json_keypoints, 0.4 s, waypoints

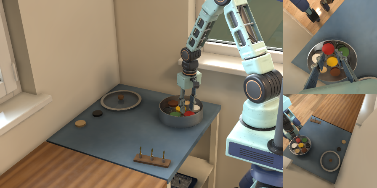R 408 -168 81, 7 -3 -100, 47 89 0, 42. Base. Camera -254 1245 990, 48 -74 -47, -85 -52 -5
{"arm": {"points": [399.9, -164.3, 201.0, 393.6, -195.8, 81.3, 422.3, -141.1, 81.3]}, "base": [0.0, 0.0, 0.000]}

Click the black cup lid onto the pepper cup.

{"arm": {"points": [506.0, -119.9, 212.7, 511.4, -169.7, 95.1, 542.1, -87.4, 94.5]}, "base": [-0.2, 0.1, 0.000]}
